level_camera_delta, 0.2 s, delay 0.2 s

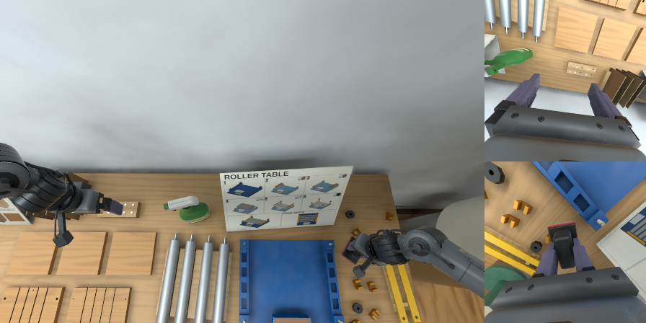R 392 865 13, 0 100 0, -81 0 59, 32. L -390 651 114, 0 100 0, -100 0 0, 94. Base. Head 0 69. Camera 963, 0 93 36, 100 0 0

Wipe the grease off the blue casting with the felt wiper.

R439491422500477501483
